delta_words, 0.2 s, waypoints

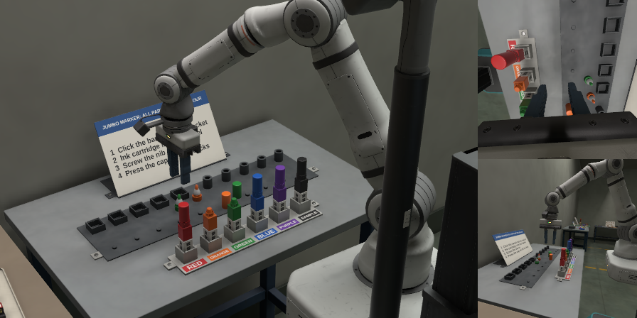R -141 872 1461, 0 100 -1, -62 0 78, 34. Base. Camera 1036, 0 49 87, 100 1 0

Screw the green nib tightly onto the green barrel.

R left 12 down 68 away 92 ccw 54
